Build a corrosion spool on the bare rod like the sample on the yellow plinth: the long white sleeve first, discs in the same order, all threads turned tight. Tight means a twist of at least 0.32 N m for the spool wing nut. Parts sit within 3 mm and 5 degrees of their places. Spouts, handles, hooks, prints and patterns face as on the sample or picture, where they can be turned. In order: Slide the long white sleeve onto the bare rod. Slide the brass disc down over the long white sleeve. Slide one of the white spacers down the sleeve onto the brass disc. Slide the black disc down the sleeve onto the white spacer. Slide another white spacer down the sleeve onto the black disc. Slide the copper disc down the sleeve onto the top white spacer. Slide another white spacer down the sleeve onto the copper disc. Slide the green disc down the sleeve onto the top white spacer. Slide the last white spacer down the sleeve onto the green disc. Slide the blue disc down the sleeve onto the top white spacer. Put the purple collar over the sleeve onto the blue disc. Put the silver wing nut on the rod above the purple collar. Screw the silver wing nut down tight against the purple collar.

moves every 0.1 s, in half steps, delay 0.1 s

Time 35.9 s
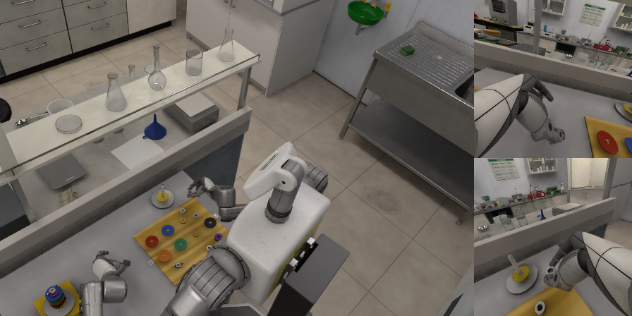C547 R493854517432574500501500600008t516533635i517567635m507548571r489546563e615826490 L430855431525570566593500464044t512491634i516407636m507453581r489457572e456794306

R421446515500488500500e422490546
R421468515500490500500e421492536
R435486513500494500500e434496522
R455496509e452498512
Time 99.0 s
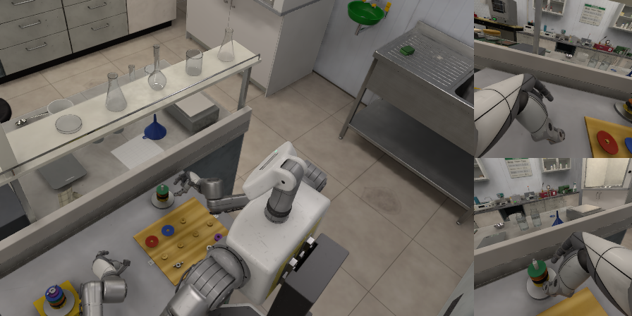C547 R481850514434575493490500599026t514521634i517579635m507547580r489544571e604823501 L430855431525570566593500464044t512491634i516407636m507453581r489457572e456794306

R578514418500488500500t500502500i499496500e578498466
R575514417498486501500t500499500i500499500e578492468
R575514417498484501500t500504499i500495499m500500498r500500499e577486471
R576514419500484500500t500501500i500499500m499500500r500500501e577480471
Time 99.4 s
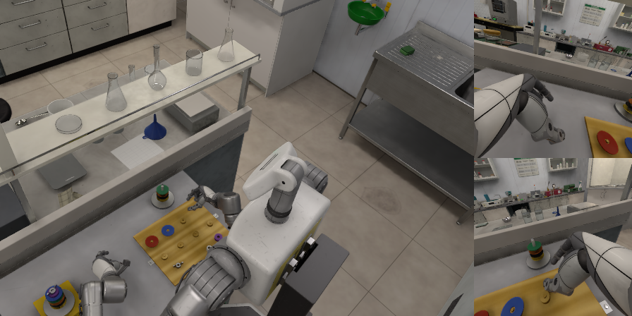C547 R497853497435575488482500598020t514525634i516576635m507547580r489544571e620822493 L430855431525570566593500464044t512491634i516407636m507453581r489457572e456794306

R576514421500484500500r500500501e576478469
R576514419500484500500t500504500i501496500m500500498r500500498e574476467
R576516419500486500500t499500500i500500501m500500501r500499500e571476464
R572520420500488500500i500501500m500500501r500500501e566476462
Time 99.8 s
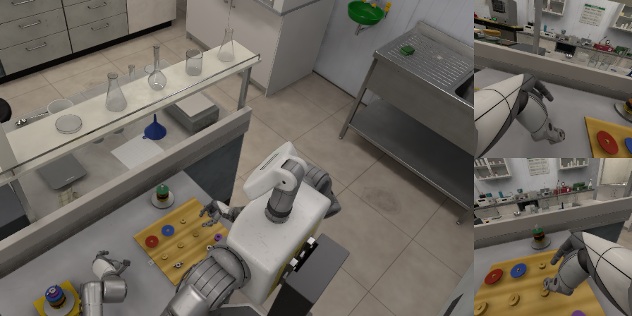C547 R513856479437575481471499596017t515527634i517574635m506547579r489544571e637818486 L430855431525570566593500464044t512491634i516407636m507453581r489457572e456794306

R562534427498490501500i499502500
R547548440498492501500
R523550464500494500500
R504542484e494506493
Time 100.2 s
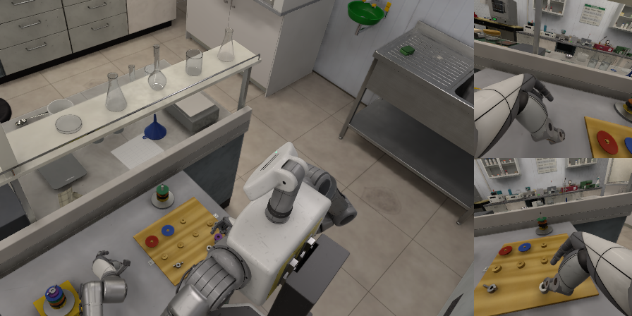C547 R526863464438575477464499593018t515526634i516574635m507547580r489544572e648814477 L430854431525570566593500464044t512491634i516407636m507453581r489457572e456794306

R497524497e489506505
Re495502504
R502500499
hold
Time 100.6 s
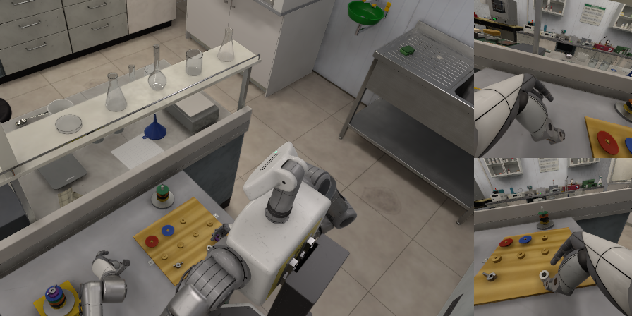C547 R526869462439575476463499593018t515526634i516574635m507547580r489544572e647815476 L430855431525570566593500464044t512491634i516407636m507453581r489457572e456794307

R502500499
R495508497
R486518496
R486520494
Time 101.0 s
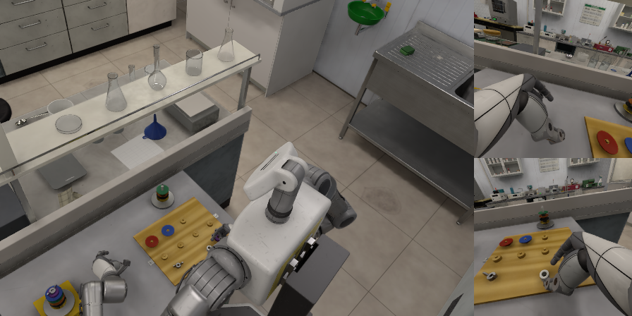C547 R525869461439575476463499593018t515526634i516574635m507547580r489544572e647816475 L430854431525570566593500464044t512491634i516407636m507453581r489457572e456794306

R488518493
R488516493
R490512495
R495508497
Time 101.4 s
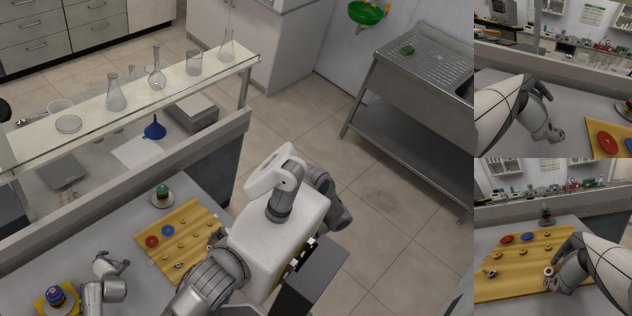C547 R522874460439575476463499593018t515526634i516574635m507547580r489544572e643819473 L430855431525570566593500464044t512491634i516407636m507453581r489457572e456794306

hold
hold
Rt500501500i500498500
Rt501505500i500495500
hold
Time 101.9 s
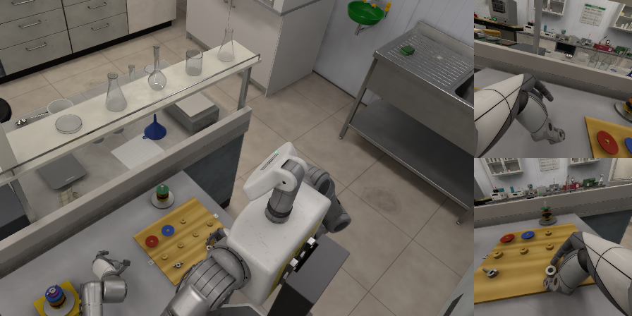C547 R521875460439575476463499593018t515526634i516574635m507547580r489544572e642819473 L430855431525570566593500464044t512491634i516407636m507453581r489457572e456794306

Ri500495500
Rt500503500i500495500
Rt500503500i500495500
Rt500499500i500499500
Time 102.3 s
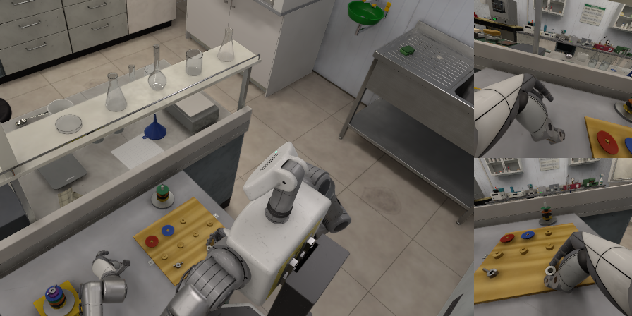C547 R521875460439575476463499593011t515531634i517569636m507547580r489544572e642819473 L430855431525570566593500464044t512491634i516407636m507453581r489457572e456794306

Rt500503499i501495498m500500499r500500498
Rt500505499i501494498m500500496r500500497
Rt501507499r500500497
Rm500500497r500500497
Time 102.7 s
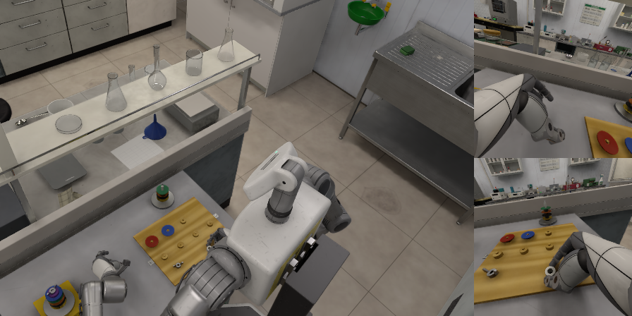C547 R521875460439575476463499593010t515531634i517566635m507547580r489544571e642819473 L430855431525570566593500464044t512491634i516407636m507453581r489457572e456794306

Rm500500497r500500497
Rt500506499m500500497r500500497
R502496499
R502480499m500500497r500501498
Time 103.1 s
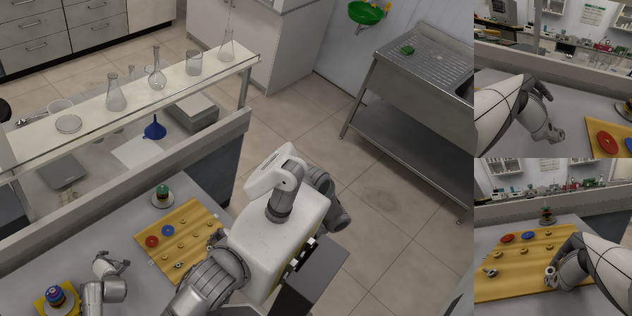C547 R521875460439575476463499593009t515532634i517566635m507548575r489544567e642819473 L430855431525570566593500464044t512491634i516407636m507453581r489457572e456794306

R501464502e503496511
R497452509e498496520
R487448519
R472452538500502500500
